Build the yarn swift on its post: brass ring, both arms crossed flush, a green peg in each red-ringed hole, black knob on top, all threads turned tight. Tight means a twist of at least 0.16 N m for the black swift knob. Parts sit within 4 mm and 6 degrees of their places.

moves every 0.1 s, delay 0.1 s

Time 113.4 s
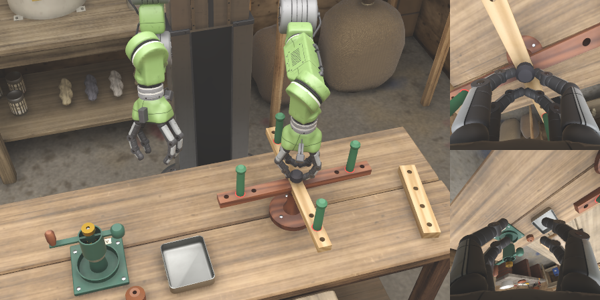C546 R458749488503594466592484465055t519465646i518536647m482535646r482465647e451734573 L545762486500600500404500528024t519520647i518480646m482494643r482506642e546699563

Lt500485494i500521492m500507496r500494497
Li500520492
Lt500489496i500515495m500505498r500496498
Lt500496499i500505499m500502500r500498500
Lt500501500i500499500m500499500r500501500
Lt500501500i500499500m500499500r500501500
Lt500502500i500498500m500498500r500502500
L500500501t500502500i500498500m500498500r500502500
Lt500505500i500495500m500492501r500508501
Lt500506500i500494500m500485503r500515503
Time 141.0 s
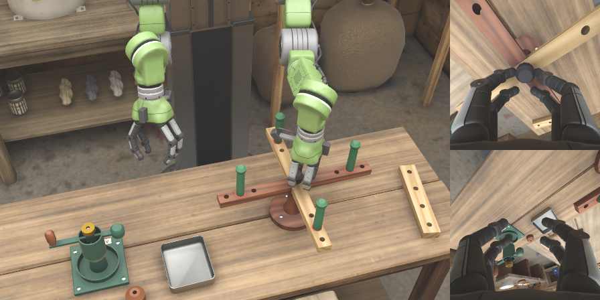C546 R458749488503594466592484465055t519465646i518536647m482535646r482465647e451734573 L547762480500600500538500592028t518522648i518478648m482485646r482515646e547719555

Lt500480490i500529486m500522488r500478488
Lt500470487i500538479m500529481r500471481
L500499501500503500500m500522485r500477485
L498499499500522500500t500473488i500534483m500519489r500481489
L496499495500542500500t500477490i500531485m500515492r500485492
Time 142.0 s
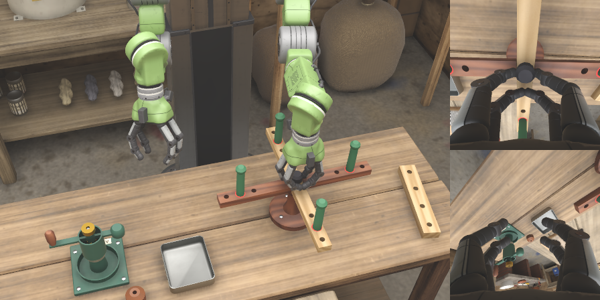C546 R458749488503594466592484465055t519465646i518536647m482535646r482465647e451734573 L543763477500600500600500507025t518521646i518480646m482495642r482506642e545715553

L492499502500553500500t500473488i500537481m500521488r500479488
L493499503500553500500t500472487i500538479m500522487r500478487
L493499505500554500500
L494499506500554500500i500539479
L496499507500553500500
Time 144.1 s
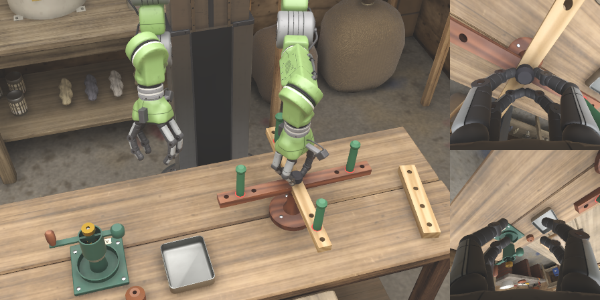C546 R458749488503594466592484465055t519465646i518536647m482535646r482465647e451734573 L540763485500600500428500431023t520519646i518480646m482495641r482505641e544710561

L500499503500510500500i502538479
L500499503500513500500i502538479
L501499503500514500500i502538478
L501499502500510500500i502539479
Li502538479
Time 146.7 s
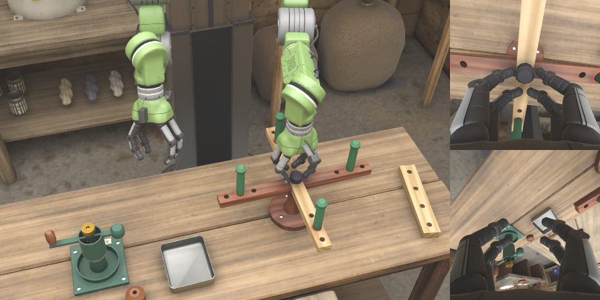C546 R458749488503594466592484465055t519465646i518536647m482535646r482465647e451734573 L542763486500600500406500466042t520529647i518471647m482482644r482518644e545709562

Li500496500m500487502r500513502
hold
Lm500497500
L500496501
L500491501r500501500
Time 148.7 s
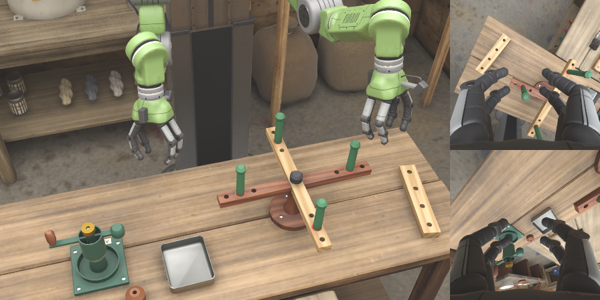C546 R458749488503594466592484465055t519465646i518536647m482535646r482465647e451734573 L595723483513595471428489432055t519535647i518464647m482465647r482535647e562699564

L514497502498497499500
hold
L500500501
L499500501
hold
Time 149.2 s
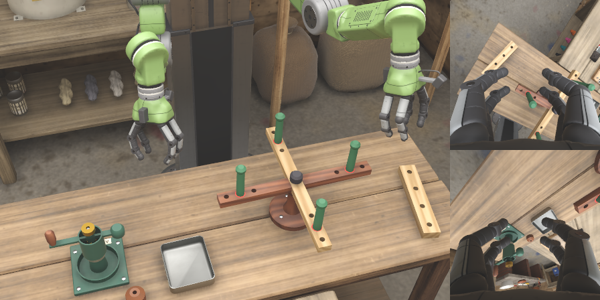C546 R458749488503594466592484465055t519465646i518536647m482535646r482465647e451734573 L601722483515594469431488429055t519535647i518464647m482465647r482535647e563699564

hold
hold
hold
hold
hold
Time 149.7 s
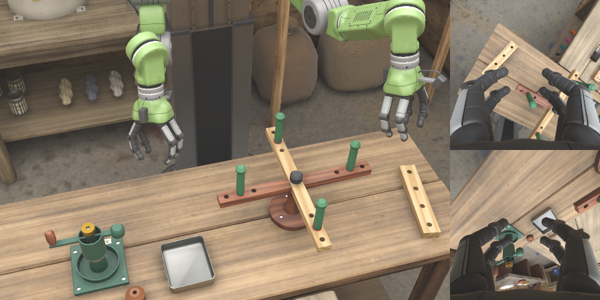C546 R458749488503594466592484465055t519465646i518536647m482535646r482465647e451734573 L601722483515594469431488429055t519535647i518464647m482465647r482535647e563699564

hold
hold
hold
hold
hold
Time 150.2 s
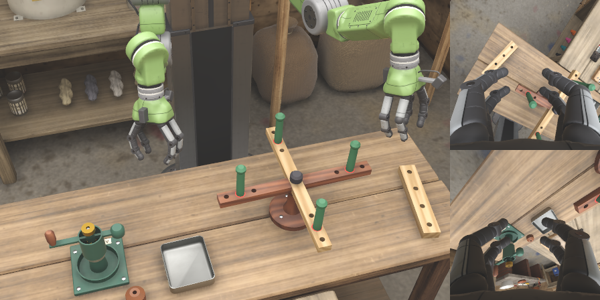C546 R458749488503594466592484465055t519465646i518536647m482535646r482465647e451734573 L601722483515594469431488429055t519535647i518464647m482465647r482535647e563699564

done
